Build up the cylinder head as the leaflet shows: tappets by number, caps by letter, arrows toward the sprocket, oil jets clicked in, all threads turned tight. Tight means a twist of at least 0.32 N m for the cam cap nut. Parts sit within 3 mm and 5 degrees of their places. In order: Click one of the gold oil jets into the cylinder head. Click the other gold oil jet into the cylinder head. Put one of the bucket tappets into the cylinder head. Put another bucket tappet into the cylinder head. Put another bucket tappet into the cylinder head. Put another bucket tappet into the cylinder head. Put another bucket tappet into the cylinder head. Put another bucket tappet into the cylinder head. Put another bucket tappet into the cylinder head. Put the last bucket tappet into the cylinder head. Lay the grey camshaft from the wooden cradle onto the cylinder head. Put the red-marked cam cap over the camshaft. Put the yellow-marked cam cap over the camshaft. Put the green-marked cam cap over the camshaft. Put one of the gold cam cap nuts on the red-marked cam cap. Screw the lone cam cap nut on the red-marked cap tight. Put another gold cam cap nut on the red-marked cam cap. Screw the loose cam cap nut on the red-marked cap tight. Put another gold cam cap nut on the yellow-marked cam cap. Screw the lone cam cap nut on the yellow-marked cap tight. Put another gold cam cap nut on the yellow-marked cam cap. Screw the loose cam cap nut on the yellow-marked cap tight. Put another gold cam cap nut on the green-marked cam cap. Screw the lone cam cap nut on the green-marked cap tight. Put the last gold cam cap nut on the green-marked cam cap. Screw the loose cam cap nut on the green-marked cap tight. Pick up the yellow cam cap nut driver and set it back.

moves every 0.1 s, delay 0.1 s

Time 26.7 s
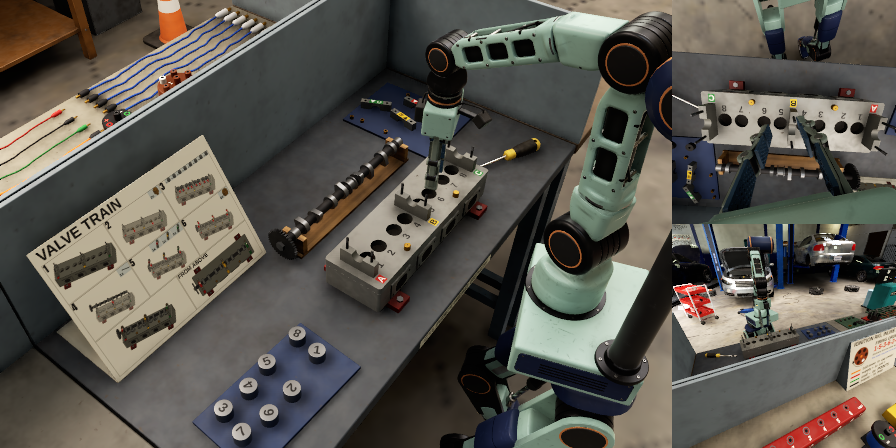C546 R544732510500600501472501404046e604627456

R457503465499497501500
R459503464499497501500
R461503464500497501500
R462504463500497501500
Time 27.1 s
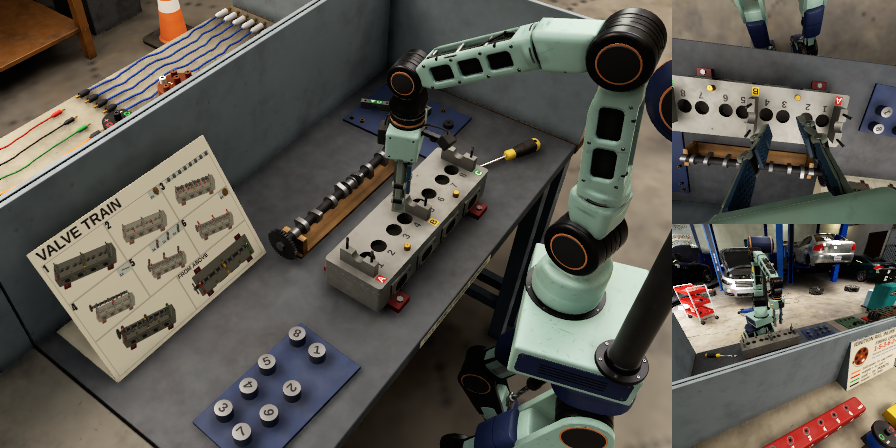C546 R526733493500600501476501403046e598627459

R463504460499497500500
R465503459499497500500
R467503458500497501500e482504509
R469503456500497501500
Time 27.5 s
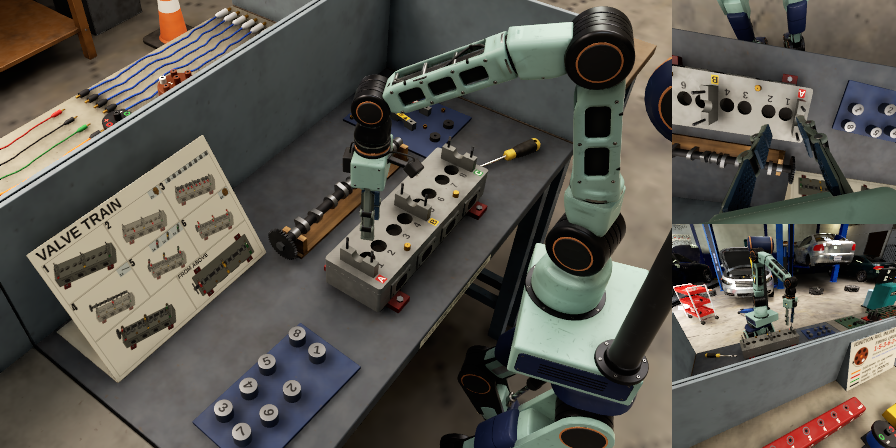C546 R511735474501600501480501402046e590629463

R471503456499498501500
R474504454499497501500
R475506452500497501500
R476509453500497501500
